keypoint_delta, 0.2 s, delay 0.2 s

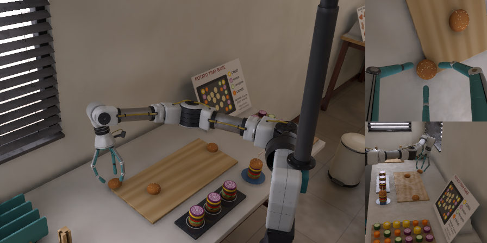R -193 1067 1187, 23 95 -20, -4 -20 -98, 68, tips 0 -41 199, 35 20 199, -35 20 199. Base. Camera 1113, 5 54 84, 100 -9 0

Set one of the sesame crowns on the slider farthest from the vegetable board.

R505526496502496481503502515t500510500i491495500m509495500 B500500500
